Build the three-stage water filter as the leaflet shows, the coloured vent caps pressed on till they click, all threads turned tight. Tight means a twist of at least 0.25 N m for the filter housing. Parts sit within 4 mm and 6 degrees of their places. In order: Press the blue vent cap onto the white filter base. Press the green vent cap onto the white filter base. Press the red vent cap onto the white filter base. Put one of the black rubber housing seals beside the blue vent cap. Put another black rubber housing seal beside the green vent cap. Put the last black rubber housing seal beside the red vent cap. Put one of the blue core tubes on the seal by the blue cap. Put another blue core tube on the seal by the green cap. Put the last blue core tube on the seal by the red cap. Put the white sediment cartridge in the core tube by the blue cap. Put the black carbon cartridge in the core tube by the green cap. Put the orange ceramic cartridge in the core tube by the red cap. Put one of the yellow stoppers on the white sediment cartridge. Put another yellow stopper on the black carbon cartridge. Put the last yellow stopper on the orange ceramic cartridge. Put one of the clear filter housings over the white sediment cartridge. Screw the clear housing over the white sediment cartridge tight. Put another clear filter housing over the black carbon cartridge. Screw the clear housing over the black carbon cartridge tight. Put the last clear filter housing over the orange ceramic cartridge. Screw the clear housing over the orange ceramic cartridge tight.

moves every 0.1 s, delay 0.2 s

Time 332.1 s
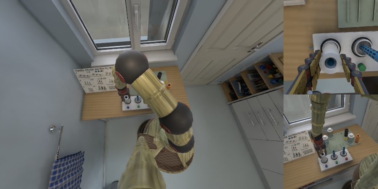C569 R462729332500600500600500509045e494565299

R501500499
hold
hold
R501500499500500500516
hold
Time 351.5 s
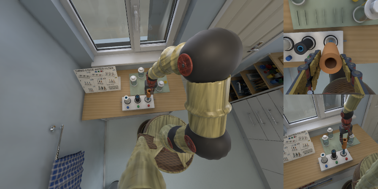C569 R518700337500600500600500509046e535540287

R501520498
R501527498
R501536498
R501539499
R501537499
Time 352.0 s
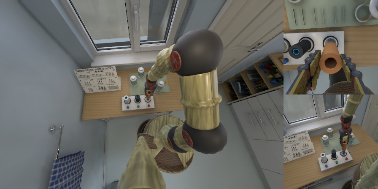C569 R518711337500600500600500509046e533546295

R501531499
R501522498
R501515498
R501509498
R500506499
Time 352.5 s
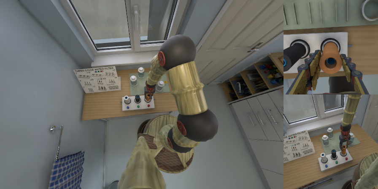C569 R519729336500600500600500509046e529559307

R500501500
hold
R501499499
hold
hold
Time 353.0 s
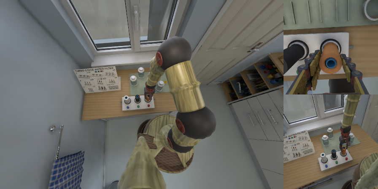C569 R518732337500600500600500509046e528561309

R501500499500500500516
hold
hold
hold
hold
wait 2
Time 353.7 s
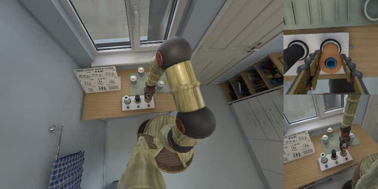C569 R518732337500600500600500509048e528562310

hold
R501492498
R501482498
R503470502
R508462507
